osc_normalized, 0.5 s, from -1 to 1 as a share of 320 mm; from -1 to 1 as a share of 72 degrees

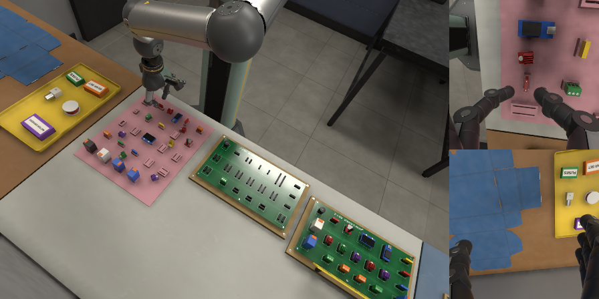R 536 -449 333, 0 0 -100, 0 100 0, 126, tips 0 -75 145, 23 74 147, 0 74 147, -23 74 147. L 358 28 46, -9 -1 -100, 99 5 -9, 23, tips 0 21 145, 23 -102 129, 0 -19 146, -23 -103 129. Base. Camera 795 484 728, -51 -21 -84, -56 82 13

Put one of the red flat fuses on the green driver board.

[0.000, 0.000, 0.000, 0.000, 0.000, 0.000, -1.00, 0.000, 0.000, 0.000, 0.000, 0.000, 0.000, 0.000, 0.000, 0.000, 0.000, 0.000, 0.000, 0.001, -0.001, -0.060, 0.000, 0.000, 0.000, 0.98, 0.000, -0.015, -0.005, 0.000, 0.000, 0.000, 0.000, 0.021, -0.008, 0.000, 0.005, 0.007, 0.000, 0.000, 0.000]
